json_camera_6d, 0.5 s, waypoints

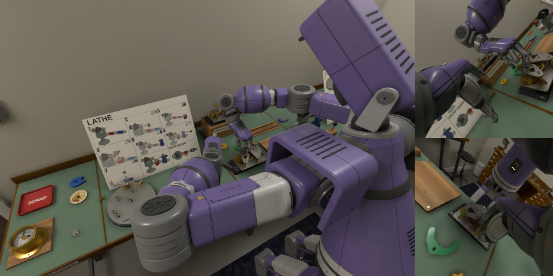R 159 39 911, 0 75 67, 66 50 -56, 21, tips 15 29 125, 23 65 126, 7 65 125, -10 40 66. L 32 60 822, -2 36 93, -10 93 -36, 96, tips 15 12 123, 24 -105 124, 6 -106 125, -10 -40 66. Base. Camera 713, 0 -74 -67
{"right": {"position": [0.159, 0.039, 0.911], "rotation": [0.754, -0.439, 0.489, 0.657, 0.500, -0.564], "gripper": 0.021, "thumb": [0.015, 0.029, 0.125], "index": [0.023, 0.065, 0.126], "middle": [0.007, 0.065, 0.125], "ring": [-0.010, 0.040, 0.066]}, "left": {"position": [0.032, 0.060, 0.822], "rotation": [0.995, 0.099, -0.015, -0.098, 0.929, -0.358], "gripper": 0.096, "thumb": [0.015, 0.012, 0.123], "index": [0.024, -0.105, 0.124], "middle": [0.006, -0.106, 0.125], "ring": [-0.010, -0.040, 0.066]}, "base": [0.000, 0.000, 0.000]}

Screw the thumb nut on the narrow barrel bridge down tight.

{"right": {"position": [0.158, 0.039, 0.911], "rotation": [0.754, -0.441, 0.486, 0.656, 0.502, -0.563], "gripper": 0.010, "thumb": [0.015, 0.034, 0.125], "index": [0.023, 0.060, 0.126], "middle": [0.007, 0.057, 0.125], "ring": [-0.010, 0.041, 0.065]}, "left": {"position": [0.032, 0.060, 0.822], "rotation": [0.995, 0.099, -0.015, -0.098, 0.929, -0.358], "gripper": 0.096, "thumb": [0.015, 0.012, 0.123], "index": [0.024, -0.106, 0.124], "middle": [0.005, -0.106, 0.125], "ring": [-0.010, -0.040, 0.066]}, "base": [0.000, 0.000, 0.000]}
